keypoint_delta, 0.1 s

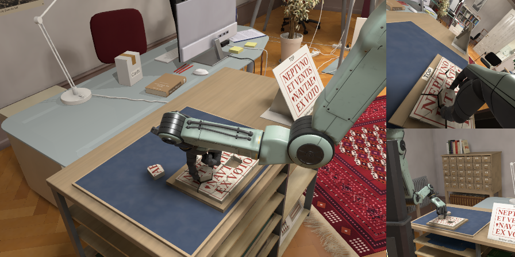R -4 711 842, 0 100 -1, 71 0 70, 32, tips 20 21 148, 20 90 150, 8 54 76, -13 52 67. Base. Camera 777, -3 55 84, 100 5 0

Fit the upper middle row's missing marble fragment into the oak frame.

R500502500511500511489500489t501519497i502482497m500500500r500500500 B500500500
